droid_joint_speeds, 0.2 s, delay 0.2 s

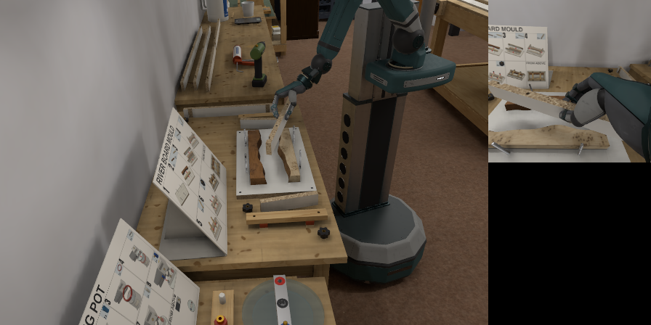R joints 86 29 126 -27 53, 132 -553 114, 51 -36 -78, -58 -81 0, 12, tips 14 33 124, 23 60 125, 5 60 126. Torso joints 714. Base. Camera 1294 -1026 732, -81 22 -54, 30 95 -7

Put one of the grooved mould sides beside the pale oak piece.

[0.01, 0.00, 0.00, 0.00, 0.00, 1.00, 0.000, 0.000, 0.000, 0.000, 0.000, 0.000, 0.000, 0.000, 0.000, 0.000, -0.162, -0.005, 0.34]
